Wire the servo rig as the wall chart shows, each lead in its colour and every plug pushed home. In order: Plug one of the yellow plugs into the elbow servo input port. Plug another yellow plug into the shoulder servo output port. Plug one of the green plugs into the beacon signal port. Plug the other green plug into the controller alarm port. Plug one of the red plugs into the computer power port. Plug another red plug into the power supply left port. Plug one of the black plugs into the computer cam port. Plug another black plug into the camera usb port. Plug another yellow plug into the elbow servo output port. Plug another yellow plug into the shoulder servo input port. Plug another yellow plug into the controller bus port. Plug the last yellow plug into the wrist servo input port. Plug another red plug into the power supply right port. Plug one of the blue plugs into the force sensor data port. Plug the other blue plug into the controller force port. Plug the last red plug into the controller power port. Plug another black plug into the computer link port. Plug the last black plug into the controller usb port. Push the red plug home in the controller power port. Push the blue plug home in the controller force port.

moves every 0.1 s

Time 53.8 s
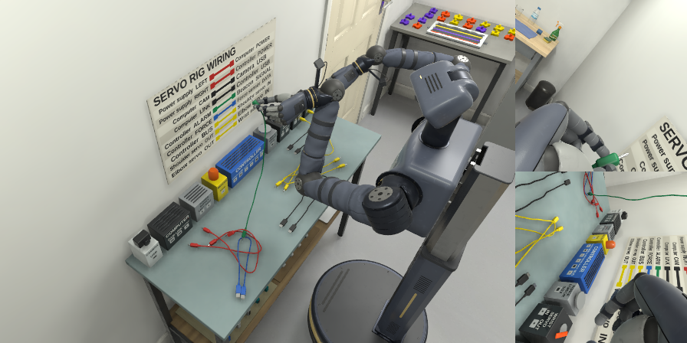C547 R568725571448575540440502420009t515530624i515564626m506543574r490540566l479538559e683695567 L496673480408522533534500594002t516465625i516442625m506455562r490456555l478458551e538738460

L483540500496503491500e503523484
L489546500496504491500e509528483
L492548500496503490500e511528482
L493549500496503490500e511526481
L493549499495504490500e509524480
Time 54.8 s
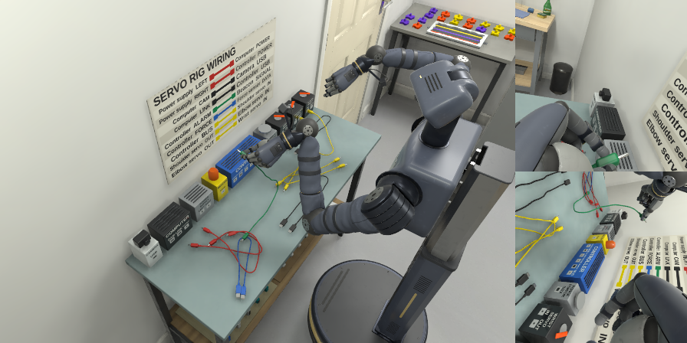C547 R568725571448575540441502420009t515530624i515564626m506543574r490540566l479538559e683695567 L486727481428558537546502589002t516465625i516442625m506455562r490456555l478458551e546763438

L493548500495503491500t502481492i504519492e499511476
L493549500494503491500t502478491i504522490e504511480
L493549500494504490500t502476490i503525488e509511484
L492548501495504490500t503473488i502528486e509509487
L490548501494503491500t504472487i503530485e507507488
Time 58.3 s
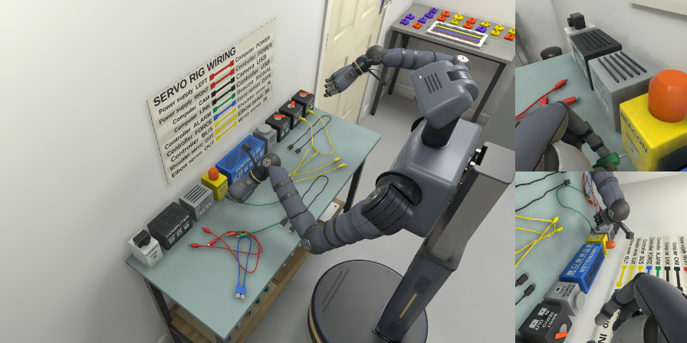C547 R568725571448575540441502420009t515530624i515564626m506543574r490540566l479538559e683695567 L470782485463588529566503575002t517465624i516442625m506455562r490456555l478458551e545768425

L497499502
L498499502t499486495
L498500502
L498500501
hold
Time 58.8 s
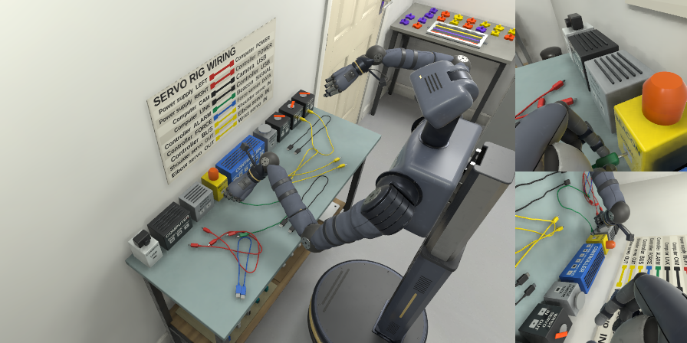C547 R568725571448575540440502420009t515530624i515564626m506543574r490540566l479538559e683695567 L469782486463588529565503576001t516465624i516442626m506455562r490456555l478458551e544768426

hold
hold
L499500503500495499500
L499500505500491499500
L498500505500492500500t501486495i503517493
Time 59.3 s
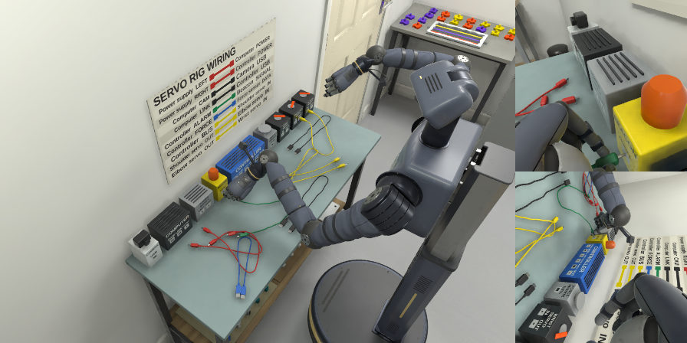C547 R568725571448575540440502420009t515530624i515564626m506543574r490540566l479538559e683695567 L469782486462589526560502580001t515464624i516442626m506455562r490456555l478458551e544766430

L497500505500493500500t501483494i503520492
L495500504500495500500t501480492i504522490
L495500504500496500500t502477490i505525488e492493505
L495500505t504474489i506527486e489493501
L494501506t505472488i505530484e491494500
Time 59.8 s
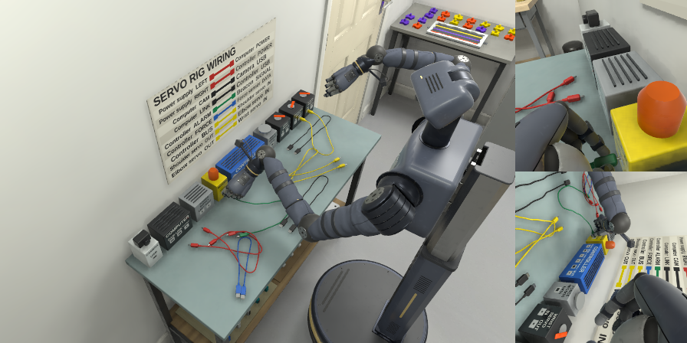C547 R568725570447575540441502420009t515530624i515564626m506543574r490540566l479538559e683695567 L467782488459589522552502585000t513463624i516442625m506455562r490456555l478458551e541763433

L494500506e494496501
L495500506
L495501505t506473488i506530485
L495501505
L495501505
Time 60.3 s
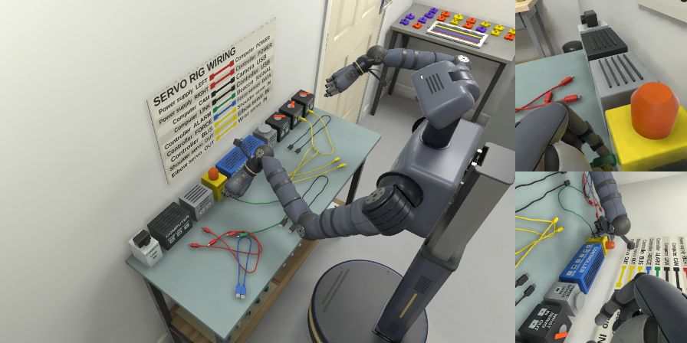C547 R568725570447575540441502420009t515530624i515564626m506543574r490540566l479538559e683695567 L466782489460589522552503585000t512463624i516442625m506455562r490456555l478458551e539762434

hold
L497501502501505501500t508473488
L499501499501509501500
L501501498500509500500
L502501497500507500500
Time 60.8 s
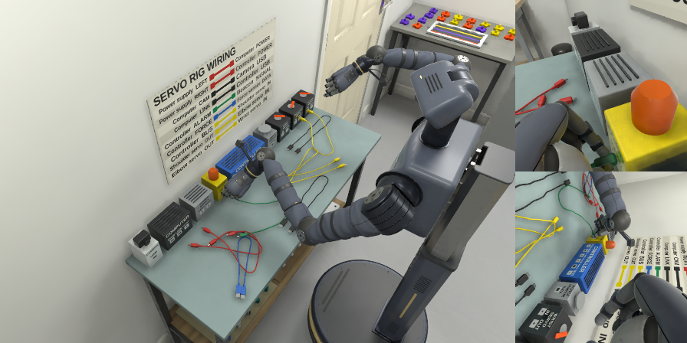C547 R568725571448575540440502420009t515530624i515564626m506543574r490540566l479538559e683695567 L466782488461588526560502580000t514463624i516442625m506455562r490456555l478458551e540764430

L502501498500505500500
L502500499t504479492i504523490
Lt504478491i505524489
Lt504475489i505527486
L501500500t503479492i504522490
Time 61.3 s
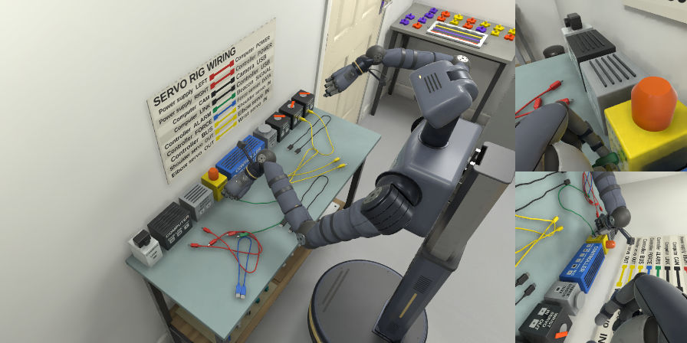C547 R567725571448575540440502420009t515530624i515564626m506543574r490540566l479538559e683695567 L467782488462588528563502577001t517464624i516442625m506455562r490456555l478458551e540765428

Lt501493498i502508498
L500500500t500501500i501499500
Lt500502500i501498500
L501498499t500503500i500497500
L505489496t500504500i500496500
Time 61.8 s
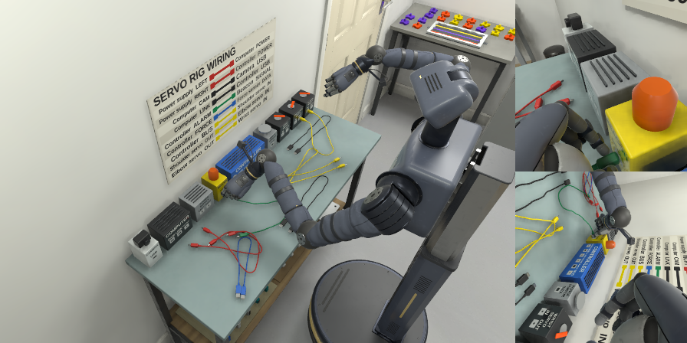C547 R568725571448575540441502420009t515530624i515564626m506543574r490540566l479538559e683695567 L467781488463588528563502578006t516467624i517439626m506455562r490456555l478458551e540765428

L509480493500501500500t499504500i499496500m500501505r500502504l501502503
L509479492499506499500i499498500m500501504r500504505l501503505
L507483491498513498500m500500506r500501505l500501503
L507489488496520497500m500500503r500501503l500501505e493504472
L509495485495526496500m500502505r500500502e493505463
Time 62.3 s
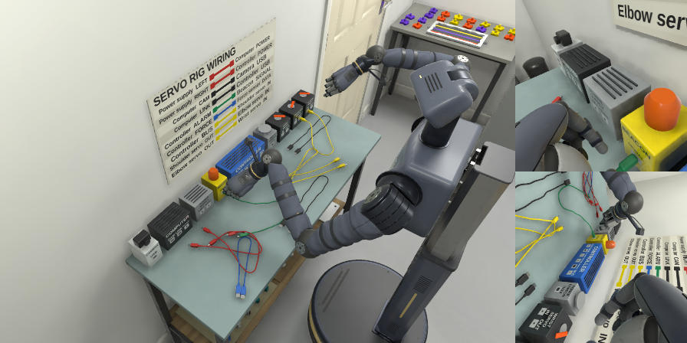C547 R568725571448575540441502420009t515530624i515564626m506543574r490540566l479538559e683695567 L472773482473591532580503560010t516470624i516436626m506456568r490459561l478460556e539766420

L511498483495529496500m500502504r500500502l501501504e495504460
L511499483495530496500m500500505r500500502e495502459
L512499483494530497500m500500502r500500502e493499460
L512500484493530498500m500499502r500500502l500500501e493496460
L512500484493530499500r500500502e493493461
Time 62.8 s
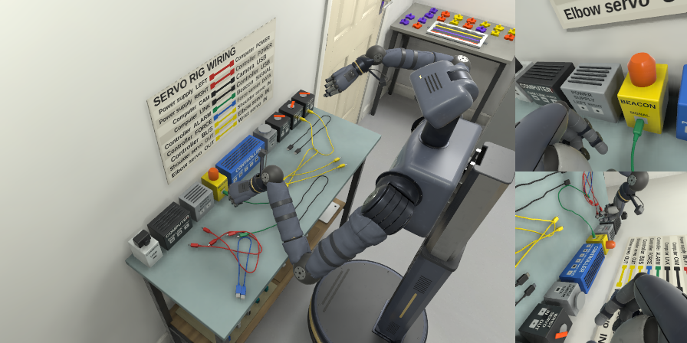C547 R568725571448575540441502420009t515530624i515564626m506543574r490540566l479538559e683695567 L480773473496596529600502507009t516471624i516436626m507457573r490459564l478461559e535767398

L512499484494530499500r500500502e493490462
L512499483494530500500
L512499484494530501500
L513500484493529501500
L513500484494529502500
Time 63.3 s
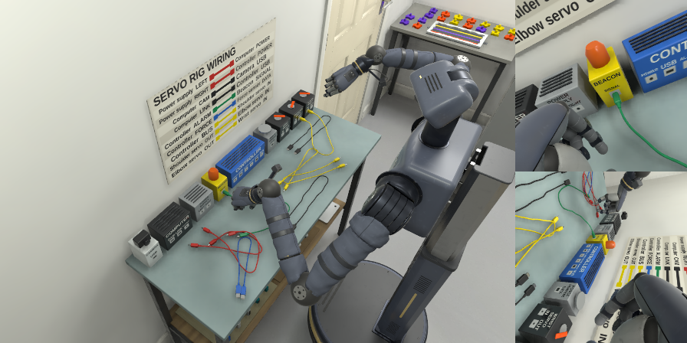C547 R568725571448575540441502420009t515530624i515564626m506543574r490540566l479538559e683695567 L487772464507599515587501451009t516471624i516436626m507456574r490459566l478461560e532760378

L514501484495530503500
L514502484495530504500
L513503484495530504500
L513505485496529504500
L512506487497526504500
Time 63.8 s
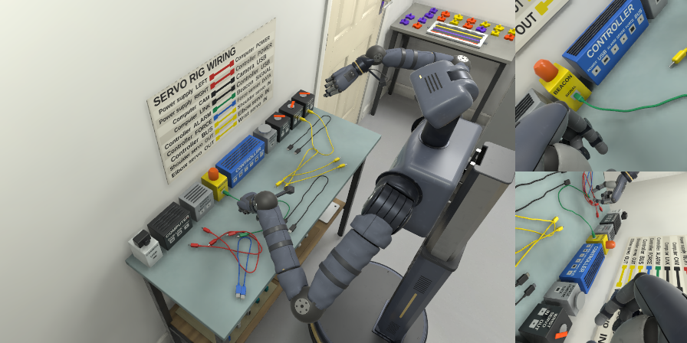C547 R568725571448575540441502420009t515530624i515564626m506543574r490540566l479538559e683695567 L495774455504600502548500412009t516471624i516436626m507456574r490459566l478461560e530749361

L510507489498522504500
L509508490498514503500
L508507490499506501500
L505505493500502500500
hold
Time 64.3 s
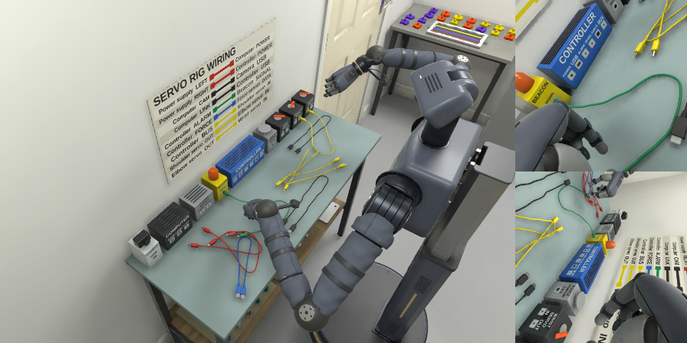C547 R568725571448575540441502420009t515530624i515564626m506543574r490540566l479538559e683695567 L499778450500600500531500405009t516471624i516436626m507456574r490459566l478461560e532745354

hold
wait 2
Li499500500
Lt499504501i500494501m499500505
Lt499517502i500480502m499496521
Lt499531501i503469501m498475543
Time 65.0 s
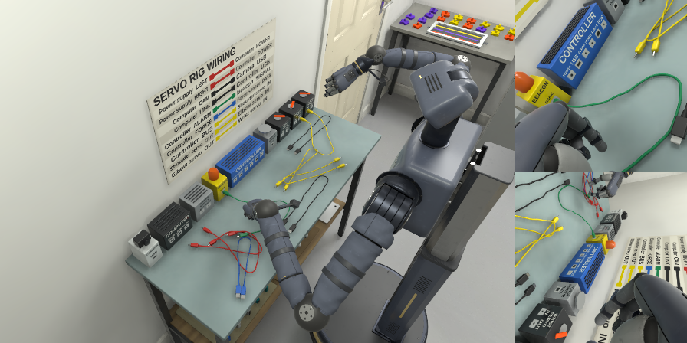C547 R568725571448575540440502420009t515530624i515564626m506543574r490540566l479538559e683695567 L499778450501600500531499405018t515475625i515429627m506457581r490459566l478461560e532745354

Lt500536498i506468498m498451545
Lt501527497i506477496m500443529
Li506488497m502460509
Lm502480500
Lt500501500
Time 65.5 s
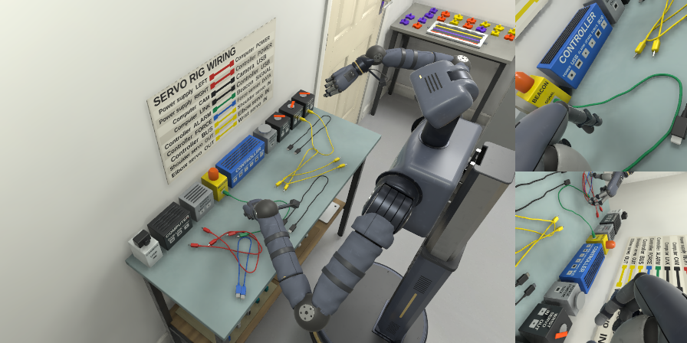C547 R568725571448575540440502420009t515530624i515564626m506543574r490540566l479538559e683695567 L499778450501600500531499405096t516512623i523395625m506396626r490459566l478461560e532745354

hold
Lt499491501i500506501m500506500
Lt500484501i500512501m500512500
Lt500485501i500513501m500512500
Lt500488500i500512500m500512500
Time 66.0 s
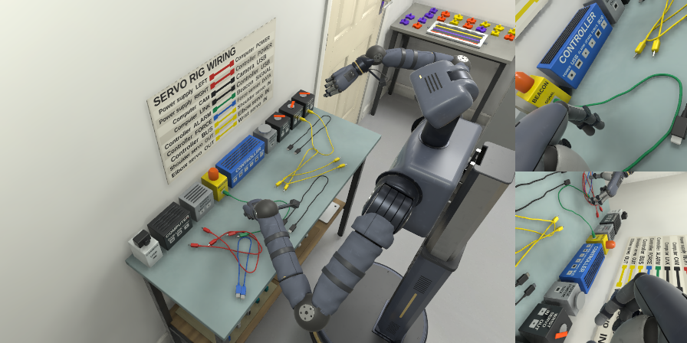C547 R568725571448575540440502420009t515530624i515564626m506543574r490540566l479538559e683695567 L499778450501600500531499405079t515498624i524405626m506404625r490459566l478461560e532745354

Lt500487500i500511500m500512500
Lt500486500i500511500m500512500
Lt500487500i500511500m500512500
Lt500490500i500512500m500512500
Lt500491500i500512500m500512500
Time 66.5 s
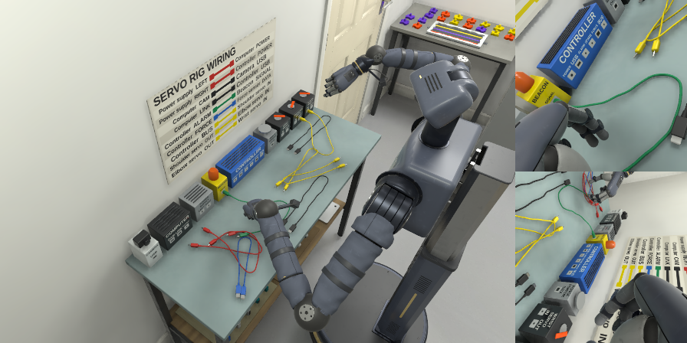C547 R568725571448575540440502420009t515530624i515564626m506543574r490540566l479538559e683695567 L499778450501600500531499405043t515480624i524423626m506422625r490459566l478461560e532745354

Lt500491500i500512500m500512500
Lt500491500i500512500m500512500
Lt500496499i500503499m500503499
Lt500501500i500502500m500501500
Lt500498499i500502499m500502499
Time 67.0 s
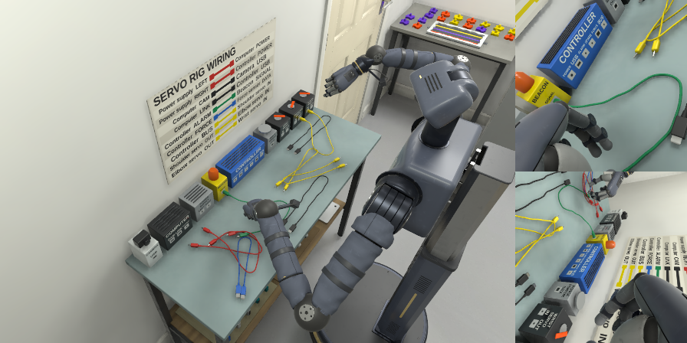C547 R568725571448575540440502420009t515530624i515564626m506543574r490540566l479538559e683695567 L499778450501600500531499405022t515471624i524435625m506434625r490459566l478461560e532745354

Lt501487496i499509498m500508497r500500498l501500498
Lt500500501i500501500m501500500r500501500l501500500
Lt500499500i500499500m501500500
Lt501492498i500503499m500504499r500500499l500500499
Lt500501500i500499500m500499500r500500501l500500501
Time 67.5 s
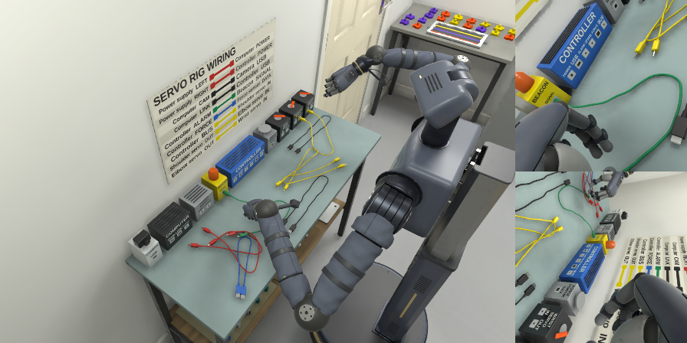C547 R568725571448575540440502420009t515530624i515564626m506543574r490540566l479538559e683695567 L499778450501600500531499405013t515466623i523439624m507438624r490460565l479461559e532745354

Lt501493498i500503499m499502499r500499499l500500499
Lt499506502i500496501m500497502r500500501l500500501
Lt500496499i500501500m500502500r500500499l500500499
L500503500t501490497i499504499m500505499r500500497l500500497
L500512500t499504501i500499501m500500501r500500499l501500500
L501520499r500500502l500500502
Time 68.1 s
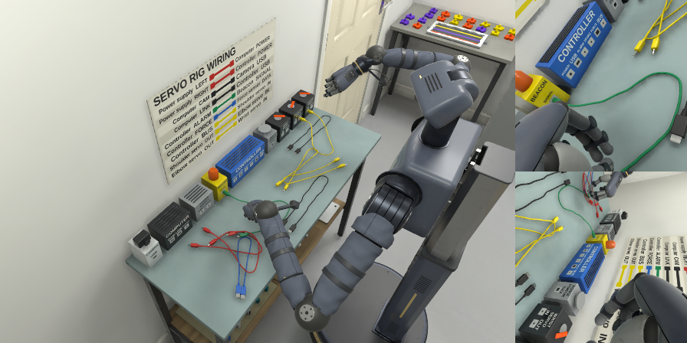C547 R568725571448575540440502420009t515530624i515564626m506543574r490540566l479538559e683695567 L498780450500600500531499405002t516458621i523442624m506442624r490460563l479461557e533745354

L501523499t499510503r500500502l500500502
L500521500r500500502l500500501
L500516500
L500510500
L500505500
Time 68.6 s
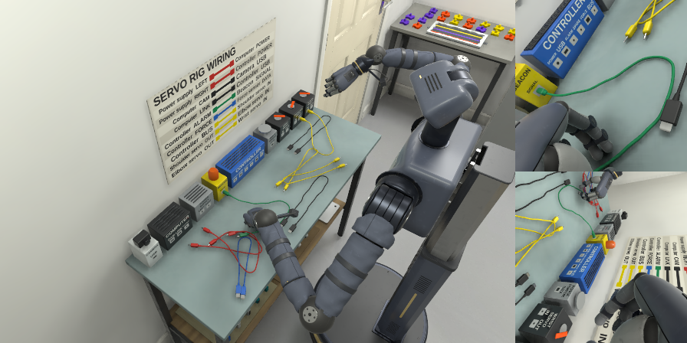C547 R568725571448575540440502420009t515530624i515564626m506543574r490540566l479538559e683695567 L499789450501600500531500405015t515468624i523438625m506439625r490460566l479461560e535748354

Lm500499500
hold
Li501500500
Lt500495500i500505500m500505500
hold
Li500505500m500505500
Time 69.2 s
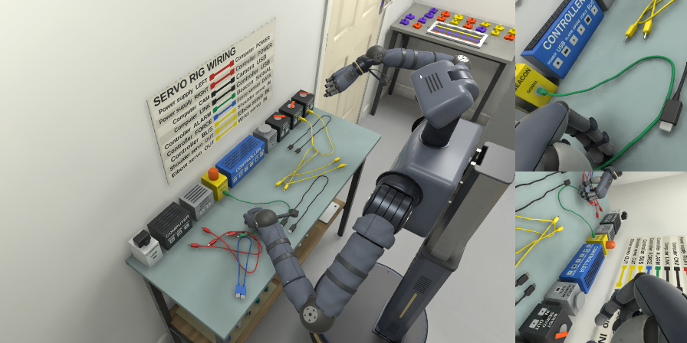C547 R568725571447575540441502420009t515530624i515564626m506543574r490540566l479538559e683695567 L499789450500600499531499405010t515467625i523442625m506442625r490460566l479461560e535748354

Lt500493500i500506500m500505500
Li500505500m500505500
Lt500492499i500506500m500505500
L502503501t500490499i500506499m500505500
L507503503t500490499i500506499m500505500
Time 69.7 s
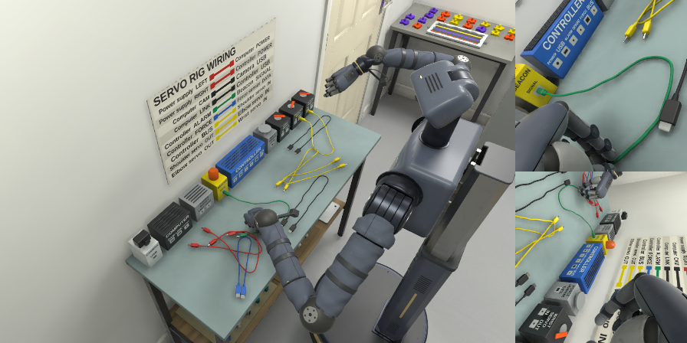C547 R568725571448575540441502420009t515530624i515564626m506543574r490540566l479538559e683695567 L499789450500600499531499405000t514463626i524450626m506449626r490460566l479461560e535748354

L513503507t501490499m500505500
L522503513i499501499m500502498
L526503517t503481493i497507497m499508495r500500498l500500499
L521503517t505468487i495513494m498515492r500500497l501500497
L514503516t506462483i495516493m498519490
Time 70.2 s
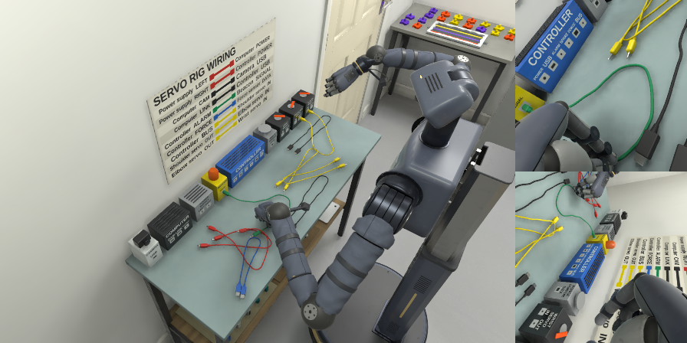C547 R568725571448575540440502420009t515530624i515564626m506543574r490540566l479538559e683695567 L509789457500600500531500405000t513458625i524456623m507450626r490460564l479461558e537753358

L511503516r500500497
L511503516i496508496r500500497l501500497
L511503516i496510495
L509503514r500500497
L505503509r500500497l500500498
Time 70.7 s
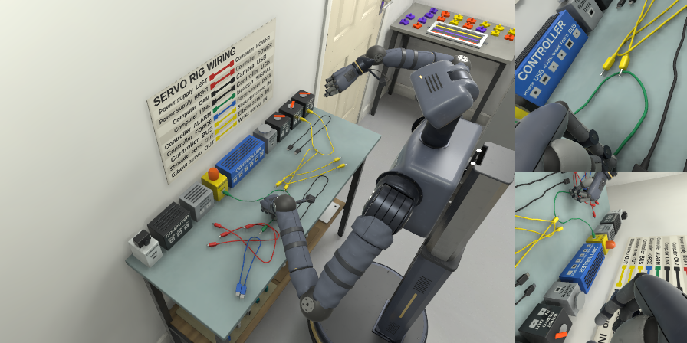C547 R568725571448575540440502420009t515530624i515564626m506543574r490540566l479538559e683695567 L514789465500600500531500405000t512457625i522457623m506450626r491460560l480461554e537758366

L502503503
Lt507464483r499499498l500499498
hold
Lt506466484i497509495m498517490l500499499
Lt505480491i500497500m500507494r500500502l500500502
Lt503502498i502487502m500492498r500499505l501501505
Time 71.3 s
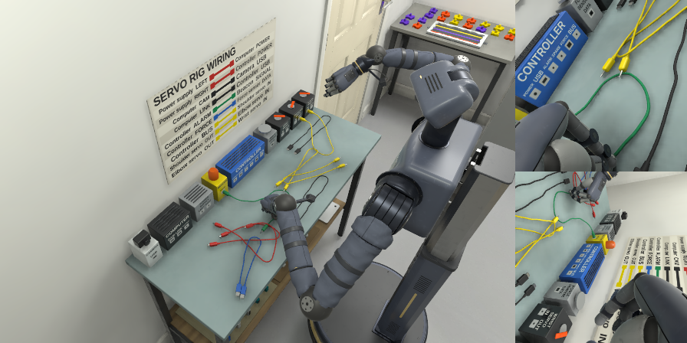C547 R568725571448575540440502420009t515530624i515564626m506543574r490540566l479538559e683695567 L513789465500600500531500405000t513457625i522456623m507450626r490460558l479460552e537759367

Lt503513499i503481502m500486499r500500505l500501504
Lt502518500i502485502m500485500
Lt503519500i502483502m500489501r500500502l500500502
Lt501515499i500484501m500496500r500500502
Li500485501r500500502
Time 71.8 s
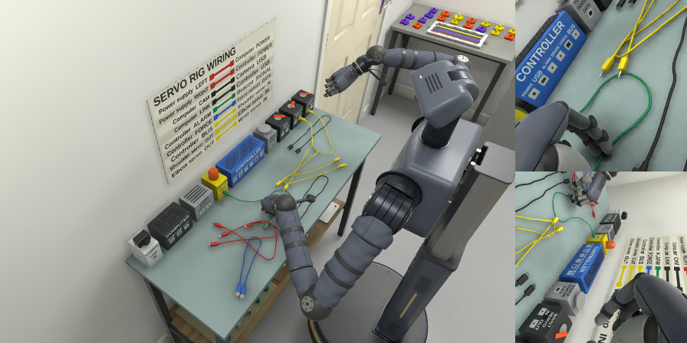C547 R568725571448575540440502420009t515530624i515564626m506543574r490540566l479538559e683695567 L514790465500600500531500405024t516475624i524439624m507433625r490460564l479461558e538759367

Lt499499501i500487502r500500502l500500502
L500500500t499495501i500490502r500500502
L500497500i501491502
L500490500t500496500
L500481500i501497501m499502500
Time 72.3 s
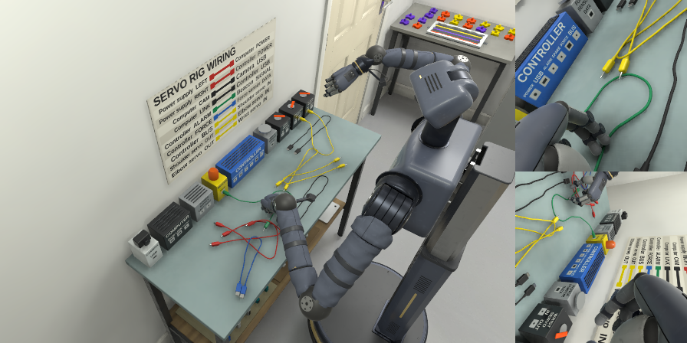C547 R568725571448575540440502420009t515530624i515564626m506543574r490540566l479538559e683695567 L514788465501600500531500405029t515473624i523426626m507433625r490460566l478461560e537758367

L500473500i500504500
L500472500i500507499
L500483500i500507499
Lm501500500
Li500502500
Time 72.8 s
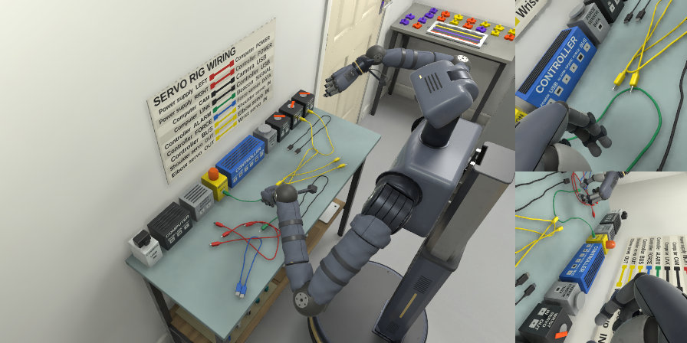C547 R568725571448575540440502420009t515530624i515564626m506543574r490540566l479538559e683695567 L514778465500600500531500405024t515472624i524433625m506434625r490460566l478461560e533756368

hold
Lt500501500
Lt499506501i499492502m499505497
Lt499519503i497478503m498518482
Lt500531501i494468500m499522464
Lt501533497i494470496m501515460
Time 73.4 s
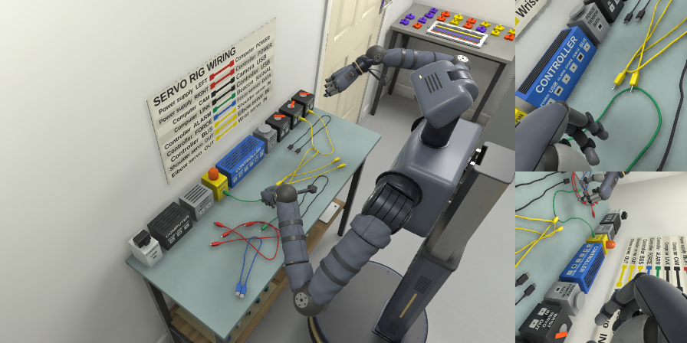C547 R568725571448575540440502420009t515530624i515564626m506543574r490540566l479538559e683695567 L514778465501600500531499405043t514490627i521413628m505452607r490460566l478461560e533756368

Li494481496m501504469
Lm501500484
Lm500500493
Lt500502500
hold
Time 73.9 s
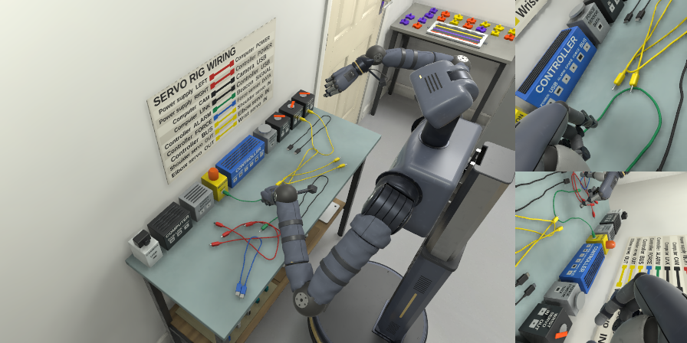C547 R568725571448575540441502420009t515530624i515564626m506543574r490540566l479538559e683695567 L514778465501600500531499405071t515512623i515395624m506456575r490460566l478461560e533756368

L498497498500500501500t500485501i500508501m500500499
L495492494499498503500t500483501i500512501
L493490492497495508500t500487501i500512501e499500501
L494491493494491513500t500488500
L494494493492487518500t500487500i500508499
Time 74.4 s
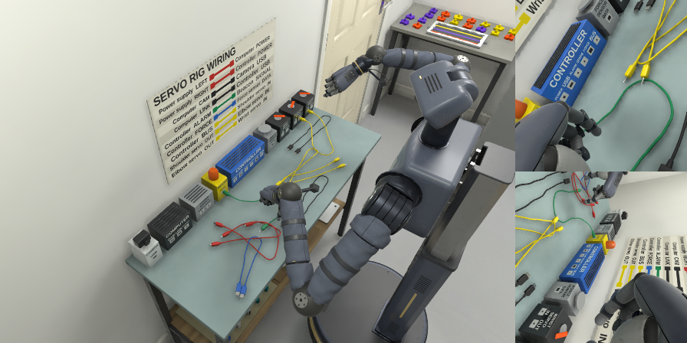C547 R568725571448575540440502420009t515530624i515564626m506543574r490540566l479538559e683695567 L511774462489599494538499408048t515496624i515409626m506456574r490460566l478461560e532756369

L492496492490484521500t500488500i500510500
L491500492488483521500t500489500i500510500
L491506492486483521500t500491500i500512500
L492509493485484519500t500491500i500511500
L494511495486486516500t500492500i500512500
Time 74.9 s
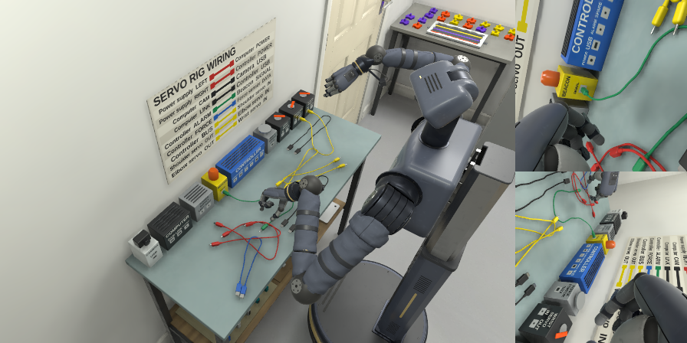C547 R568725571448575540440502420009t515530624i515564626m506543574r490540566l479538559e683695567 L505775457460584465565499424023t515478624i515425626m506456574r490460566l478461560e532761381

L495511496489490512500t500498499i500505499
L494512495494495507500t501487497i502515496m500500498r500500498l501500498
L495510495497498503500t500499500i500503500m500500501r500500499l501500500
Lt501489498i501512498m500500499r500500498l500500499
L499501499t499504502i498496502m500500501r500500501l500500501
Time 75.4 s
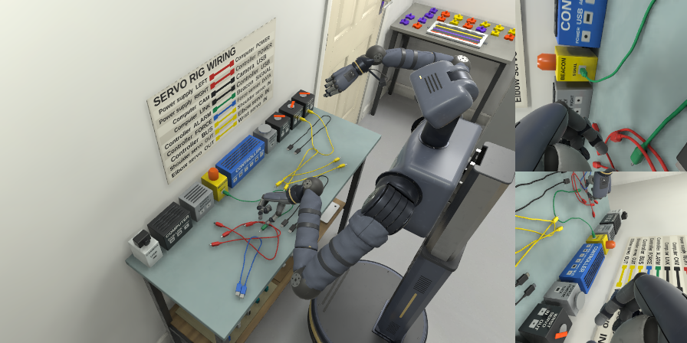C547 R568725571448575540441502420009t515530624i515564626m506543574r490540566l479538559e683695567 L502779454454574451572500431008t516470623i516437625m506456574r490460565l479461559e533763384

Lt500494499i500505499m500500499r499500500l500500499
Lt499505501i499494501m500500501r500500501l500500501
L501506500t500501501i500498501
L503516502
L504520503500501500500
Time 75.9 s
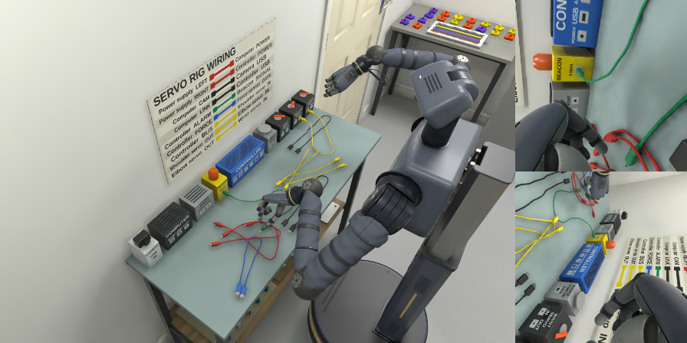C547 R568725571448575540440502420009t515530624i515564626m506543574r490540566l479538559e683695567 L503783454454574451572499431009t515470625i516436626m506456574r490460566l478461560e534764383

L503518502
L501514501
L501511500
L500507500
L500503500
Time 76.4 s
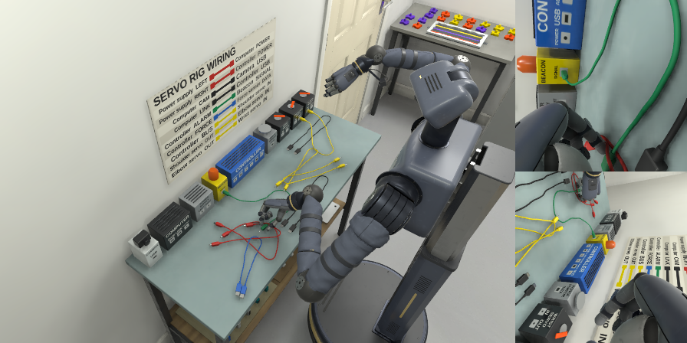C547 R568725571448575540440502420009t515530624i515564626m506543574r490540566l479538559e683695567 L504790455454574452572500430009t515470625i516436626m506456574r490460566l478461560e536765382

hold
hold
Lt500496500i500504500
Lt500493500i500506500
Li501507500
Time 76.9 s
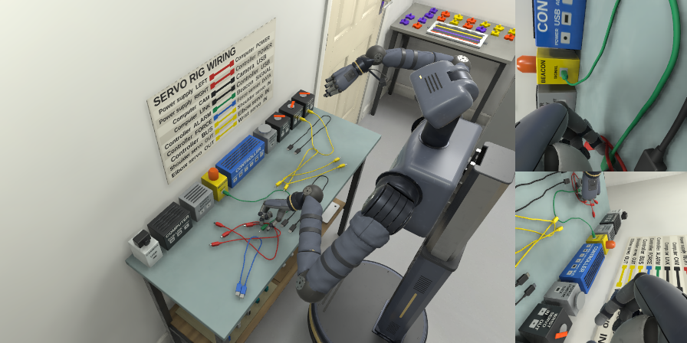C547 R568725571448575540440502420009t515530624i515564626m506543574r490540566l479538559e683695567 L504790455453574452572500430006t515468625i515438626m506456574r490460566l478461560e536765382

Lt500493499i501508499
Lt500499499i501509499
Lt501489497i502514496m500500499l501500499
Lt503477491i505525490m500500497r500500497l501500497
Lt505466485i507533483
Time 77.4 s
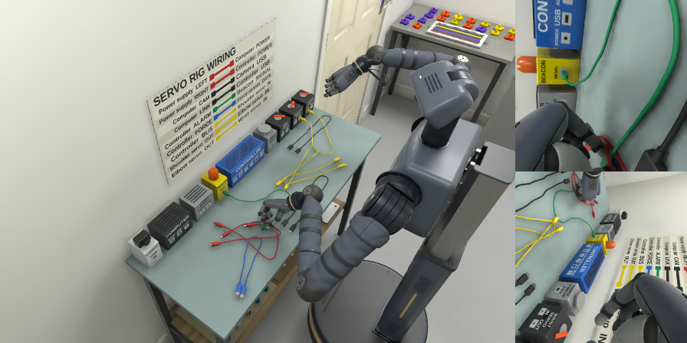C547 R568725571448575540440502420009t515530624i515564626m506543574r490540566l479538559e683695567 L504790455453574452572500430000t514464625i516442627m506456573r490460565l479461559e536765382

Li507533483m500500497r500500497
L500498499m500500497r500500497l501500498
L500495499m500500497l501499498
L500488500t503472488i505528487m500500497r500500497l501499498
L500482500t502480493i503520492m500500497r500500497l500500498
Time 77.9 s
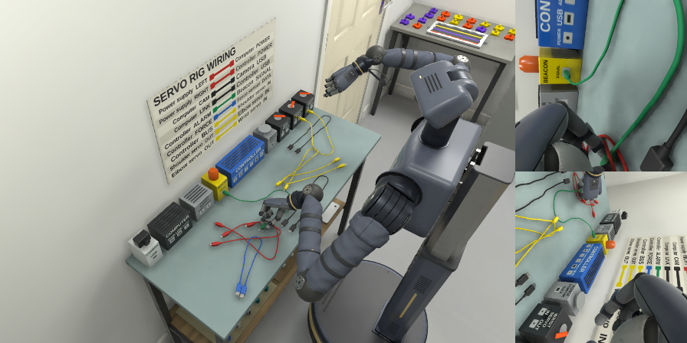C547 R568725571448575540440502420009t515530624i515564626m506543574r490540566l479538559e683695567 L504787455454574452572500430000t514464625i516442626m506456569r490460561l479460555e536765383

L500486501t502483494i503517493m500500497l500500498
Lm500500497r500499497l500500498
Lm500500497l500499498
hold
L500499500m500499498r499499499
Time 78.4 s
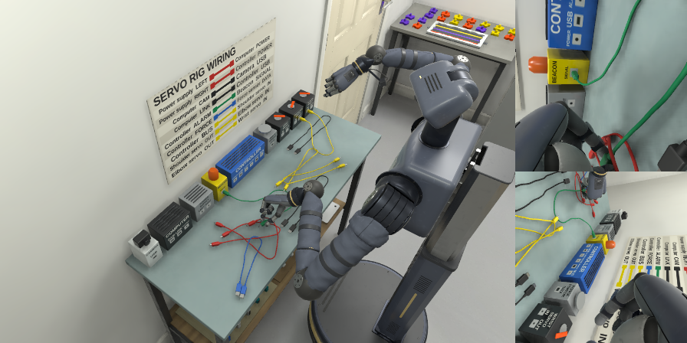C547 R568725571448575540441502420009t515530624i515564626m506543574r490540566l479538559e683695567 L504784455454574452572500430000t514464625i516442626m506456564r491459557l479459552e535764384

L500491504500503500500e494496502
L500480509500506500500r499499499l500499499e489494507
L499469514500511499500e485491508
L499461518500518499500
L499456521499522500500t502482494i503519493r500499499
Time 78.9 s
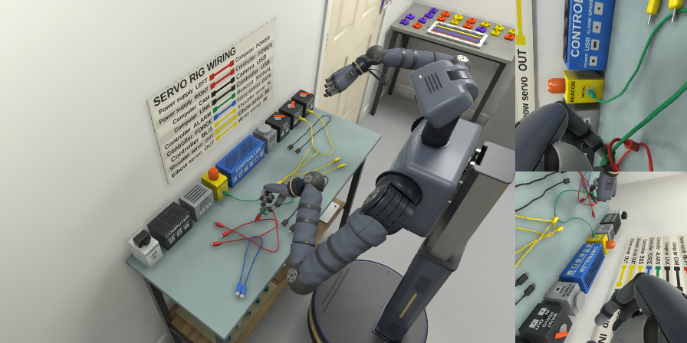C547 R568725571448575540440502420009t515530624i515564626m506543574r490540566l479538559e683695567 L503771461446575461558499419001t514464625i516442626m506455563r490458556l478458551e529760387

L499454523499523499500t503478492i504522491
L498456527499524499500t503475490i504525489r500499500
L498461532499524500500t504472488i506528487
L497472539500524500500t504470487i506531485
L496484545500524499500t505467485i506533483
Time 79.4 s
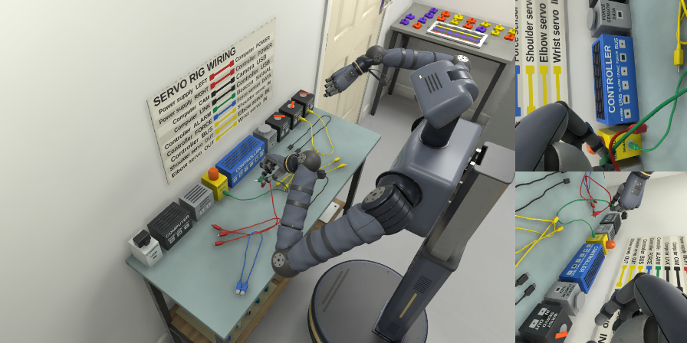C547 R568725571448575540440502420009t515530624i515564626m506543574r490540566l479538559e683695567 L502749479434574487517497401000t514463625i516442626m506455563r490457556l478458551e518751396

L495501546499524499500
L495516545499524500500
L496531538500524500500t505468485
L496540530500524499500
L496545523500523500500
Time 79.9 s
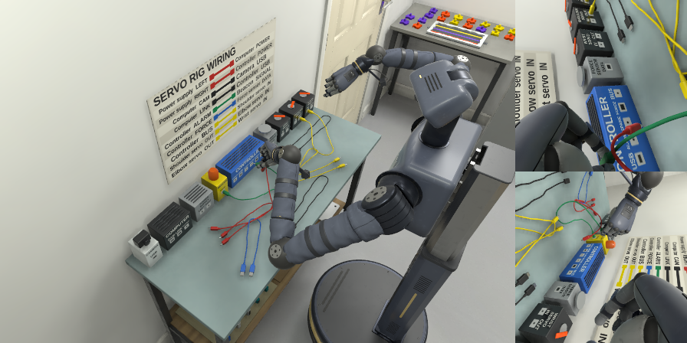C547 R568725571448575540440502420009t515530624i515564626m506543574r490540566l479538559e683695567 L499759503435575515471494404000t514463625i516442626m506455563r490457556l478458551e516749400

L495546519500521500500
L494544515500516500500
L492539512500510500500
L491530510
L490519509
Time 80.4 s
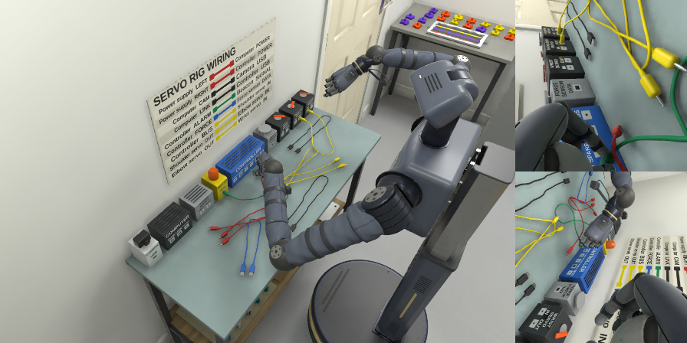C547 R568725571448575540440502420009t515530624i515564626m506543574r490540566l479538559e683695567 L495780512441575530448494415000t514463625i516442626m506455563r490457556l478458551e517751400

L493510505t505469486i506532484
Lt504477491i504524490m500500499r500499499
Lt503484495i503518494
hold
L500500500500501500500
